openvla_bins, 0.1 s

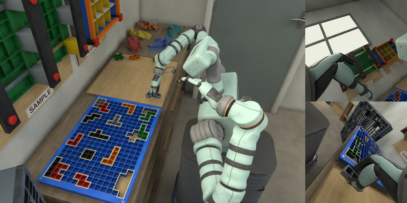R 18 -46 1403, -1 76 65, -49 56 -67, 19, tips 13 22 104, 18 54 105, 3 54 106. L 126 -33 780, -52 2 86, 58 75 33, 81, tips 13 10 103, 18 -89 104, 3 -90 105. Base. Camera 954, 2 -76 -65

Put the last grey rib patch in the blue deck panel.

125 135 120 128 119 120 14 128 128 128 128 128 128 128 128 128 128 128 128 128 128 128 255 128 128 128 128 128 128 128 128 128 128 128 128
